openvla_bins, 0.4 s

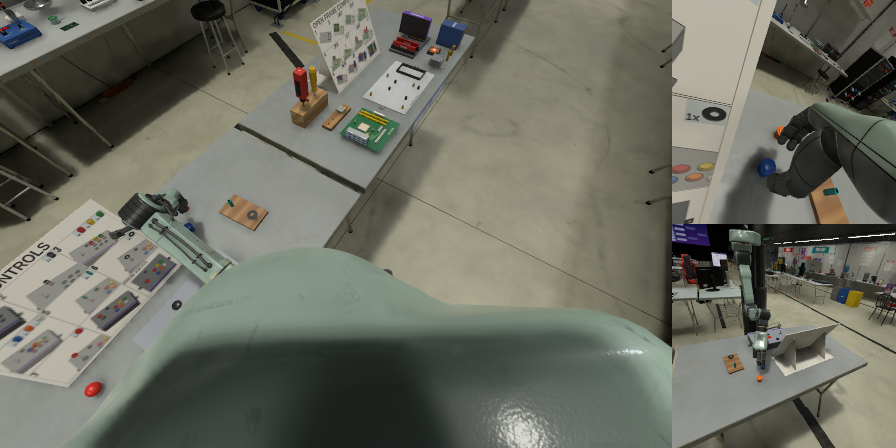R -521 -15 839, 0 46 89, -43 -80 41, 52, tips 20 21 149, 31 91 150, 8 92 150, -13 48 80. Base. Camera 1616, 0 -46 -89

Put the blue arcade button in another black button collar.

128 137 145 128 128 128 89 128 133 128 128 122 128 128 124 128 128 128 128 128 128 128
